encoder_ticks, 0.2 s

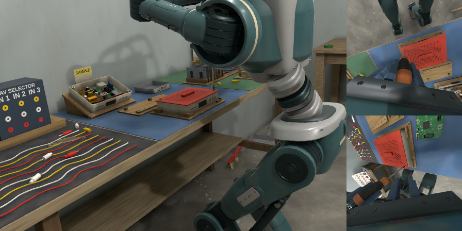R joints 89 80 -89 124 -51 71 -147, 318 -201 147, -17 66 -73, 0 -74 -67, 21. L joints 105 -5 -82 96 -73 94 -108, 295 -113 203, -2 1 -100, 51 86 0, 29. Torso joints 291. Base. Camera -394 969 376, 61 -73 -31, -78 -62 -8
3059,2960,1041,3458,1468,2852,378,21,3247,1990,1110,3139,1218,3122,818,29,291,0,0,2048

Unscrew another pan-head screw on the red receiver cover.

3061,2961,1043,3457,1470,2854,380,21,3280,1997,1078,3143,1251,3077,1141,0,290,0,0,2048
